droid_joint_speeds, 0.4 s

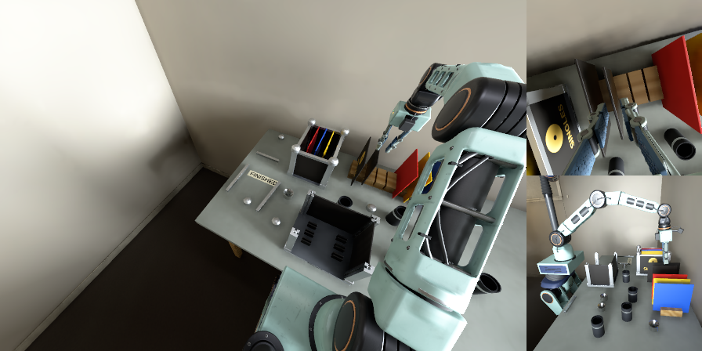R joints 2 49 0 58 1 66 -3, 701 -20 201, 12 0 -99, 1 -100 0, 24. Torso joints 388. Base. Head 28 52. Camera -14 170 698, 54 29 -79, 47 -88 0

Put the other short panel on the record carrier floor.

[-0.03, 0.03, -0.02, -0.01, -0.02, -0.01, 0.02, 0.83, 0.000, 0.000, 0.000, 0.000, 0.00, 0.00]
